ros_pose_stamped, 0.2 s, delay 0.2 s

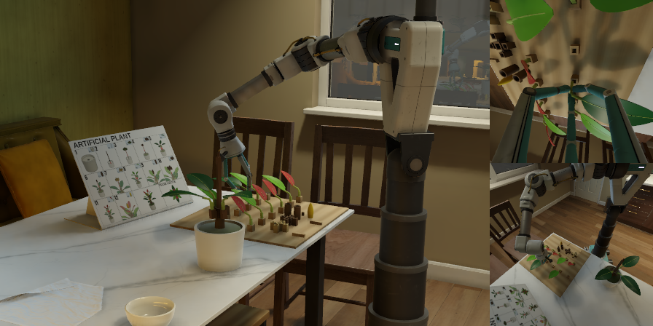R 347 -575 72, -33 -7 -94, 42 -91 -8, 4, tips 0 -9 199, 7 5 199, -7 4 199. Base. Camera 656 1736 698, -13 -97 -22, -99 13 1
pose: {position: {x: 0.3469, y: -0.5751, z: 0.0717}, orientation: {x: -0.961, y: -0.217, z: 0.173, w: 0.000}}
gripper: {position: 0.0042}
thumb: {thumb_x: 0.0000, thumb_y: -0.0090, thumb_z: 0.1987}
index: {index_x: 0.0068, index_y: 0.0047, index_z: 0.1989}
middle: {middle_x: -0.0072, middle_y: 0.0042, middle_z: 0.1987}
base: {forward: 0.0000, left: 0.0000, turn_left: 0.000}

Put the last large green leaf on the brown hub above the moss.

pose: {position: {x: 0.3472, y: -0.5749, z: 0.0815}, orientation: {x: -0.961, y: -0.217, z: 0.174, w: 0.001}}
gripper: {position: 0.0000}
thumb: {thumb_x: 0.0000, thumb_y: -0.0022, thumb_z: 0.1967}
index: {index_x: 0.0003, index_y: -0.0011, index_z: 0.1958}
middle: {middle_x: -0.0009, middle_y: 0.0001, middle_z: 0.1958}
base: {forward: 0.0000, left: 0.0001, turn_left: 0.000}
